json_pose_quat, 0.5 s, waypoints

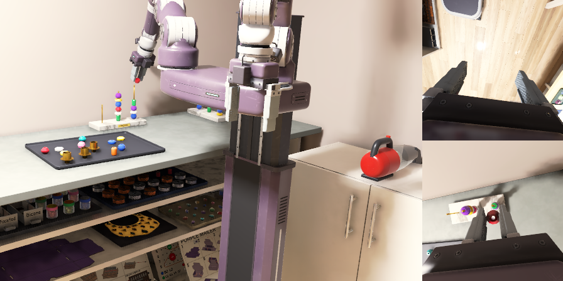R -177 -745 214, -1 -45 -89, -100 3 0, 27. L 323 364 309, 0 0 -100, 0 100 0, 94. Base. Camera 1077 1025 534, -67 -69 -26, -72 69 5
{"right": {"position": [-0.177, -0.745, 0.214], "rotation": [0.166, 0.677, -0.699, 0.160], "gripper": 0.027}, "left": {"position": [0.323, 0.364, 0.309], "rotation": [0.000, 0.000, -1.000, 0.000], "gripper": 0.094}, "base": [0.000, 0.000, 0.000]}

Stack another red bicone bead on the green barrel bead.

{"right": {"position": [-0.178, -0.771, 0.200], "rotation": [0.165, 0.677, -0.699, 0.160], "gripper": 0.019}}
